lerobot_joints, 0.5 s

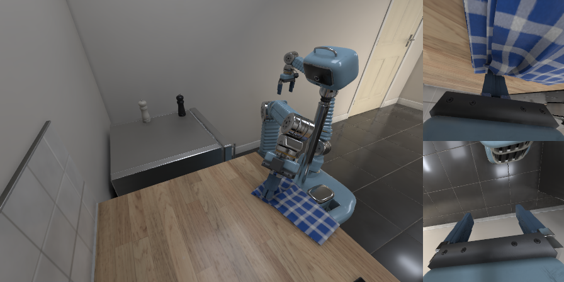R joints -12 12 16 63 -23 114 21, 425 -203 931, 0 0 -100, 0 100 0, 94. L joints 103 -19 -51 83 27 72 -42, -269 492 932, -23 55 -80, -92 -39 0, 3. Torso joints 238. Camera -575 806 1405, 77 -33 -55, -41 -91 -4
{"right_j1.pos": -11.9, "right_j2.pos": 11.8, "right_j3.pos": 16.5, "right_j4.pos": 63.2, "right_j5.pos": -22.9, "right_j6.pos": 113.7, "right_j7.pos": 20.6, "right_grip.pos": 100, "left_j1.pos": 102.9, "left_j2.pos": -19.2, "left_j3.pos": -50.8, "left_j4.pos": 83.4, "left_j5.pos": 26.6, "left_j6.pos": 71.6, "left_j7.pos": -41.8, "left_grip.pos": 4, "t1.pos": 237.9}

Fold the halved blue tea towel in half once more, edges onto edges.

{"right_j1.pos": -11.9, "right_j2.pos": 11.8, "right_j3.pos": 16.5, "right_j4.pos": 63.1, "right_j5.pos": -22.9, "right_j6.pos": 113.8, "right_j7.pos": 20.6, "right_grip.pos": 100, "left_j1.pos": 105.3, "left_j2.pos": -24.5, "left_j3.pos": -51.7, "left_j4.pos": 87.8, "left_j5.pos": 22.9, "left_j6.pos": 72.8, "left_j7.pos": -43.2, "left_grip.pos": 0, "t1.pos": 237.5}
